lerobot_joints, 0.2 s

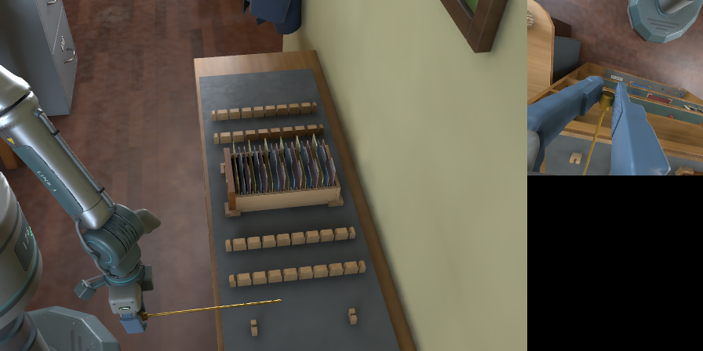R joints 41 33 116 0 31 -34, 394 -316 58, 0 1 -100, 14 99 1, 18. Torso joints 221. Base. Camera 474 -921 1041, 18 66 -73, 97 -26 1
{"j1.pos": 41.2, "j2.pos": 32.6, "j3.pos": 116.3, "j4.pos": 0.4, "j5.pos": 31.2, "j6.pos": -33.7, "grip.pos": 20, "t1.pos": 221.2, "forward.pos": 0.0, "left.pos": 0.0, "turn_left.pos": 0.0}

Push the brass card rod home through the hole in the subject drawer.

{"j1.pos": 38.6, "j2.pos": 28.8, "j3.pos": 124.4, "j4.pos": 0.9, "j5.pos": 26.9, "j6.pos": -31.6, "grip.pos": 0, "t1.pos": 221.2, "forward.pos": 0.0, "left.pos": 0.0, "turn_left.pos": 0.0}
